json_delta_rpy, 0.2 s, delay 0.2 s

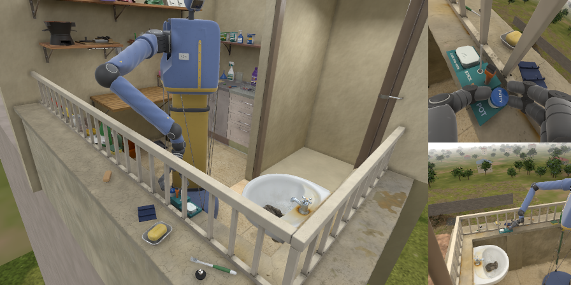R 839 -119 871, 71 -13 -69, 3 -98 21, 26, tips 0 -26 158, 15 22 160, -15 24 161. Base. Camera 1935 -67 1693, -89 12 -43, 11 99 5

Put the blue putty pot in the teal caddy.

{"arm": {"position": {"x": 0.2, "y": -0.9, "z": -3.4}, "rotation": {"roll": 1.6, "pitch": 0.1, "yaw": 0.4}, "grip": 0.16}}
